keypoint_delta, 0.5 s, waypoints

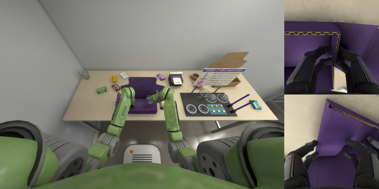R 86 696 398, -26 90 35, -92 -12 -37, 73, tips 18 -44 147, 18 45 146, -18 43 147, -18 -46 146. L -110 760 389, -7 98 18, -100 -7 1, 0, tips 18 7 146, 18 -5 145, -18 -4 143, -18 8 146. Base. Head 0 57. Camera 788, 0 84 55, 100 0 0

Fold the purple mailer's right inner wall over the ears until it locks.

R478523484509454547580515542t500509499i500486499m500488499r500509500 L498516500501502494501501494t501473482i500538473m500533478r500459472 B500500500
